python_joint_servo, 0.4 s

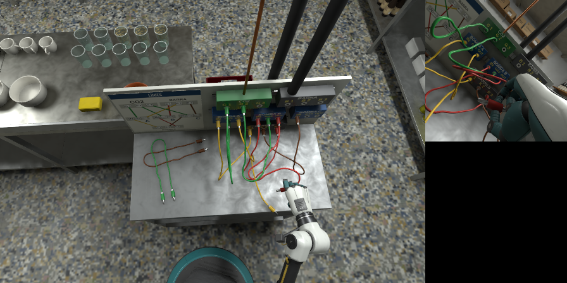R joints 11 1 109 33 -54 -37, 570 -144 1018, 56 18 -81, 67 47 57, 2, tips 18 34 106, 19 57 108, 7 45 62, -10 43 56, -22 42 50. Torso joints 444. Base. Camera 307 64 2003, 34 11 -93, 28 -96 -1
arm.servo_j([0.196, 0.019, 1.910, 0.569, -0.946, -0.638])
arm.gripper.move(0.002)
arm.move_thumb(0.018, 0.034, 0.106)
arm.move_index(0.019, 0.057, 0.108)
arm.move_middle(0.007, 0.045, 0.062)
arm.move_ring(-0.010, 0.043, 0.056)
arm.move_little(-0.022, 0.042, 0.050)
torso.move(0.444)
base.move(0.000, 0.000, 0.000)

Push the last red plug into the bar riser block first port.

arm.servo_j([0.153, 0.001, 2.130, 0.372, -1.022, -0.200])
arm.gripper.move(0.000)
arm.move_thumb(0.021, 0.054, 0.095)
arm.move_index(0.024, 0.034, 0.091)
arm.move_ring(-0.011, 0.043, 0.056)
arm.move_little(-0.021, 0.042, 0.051)
